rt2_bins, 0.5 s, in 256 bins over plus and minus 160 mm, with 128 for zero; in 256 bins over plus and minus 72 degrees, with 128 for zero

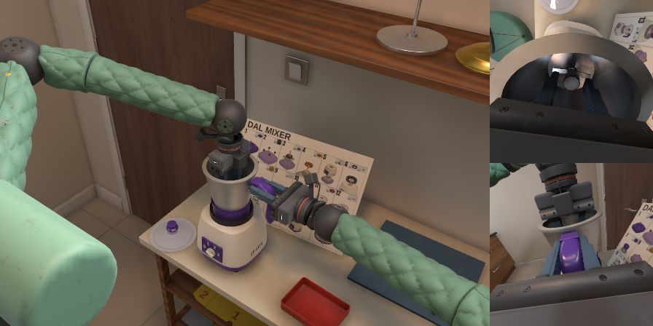R 697 109 288, -1 100 0, 100 1 0, 29. L 695 204 249, 0 0 -100, 100 -2 0, 42. Base. Camera -12 -413 1039, 62 50 -61, 63 -78 0

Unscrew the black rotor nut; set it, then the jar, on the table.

0 128 128 128 128 128 128 254 128 128 128 128 128 28 158 128 128 128
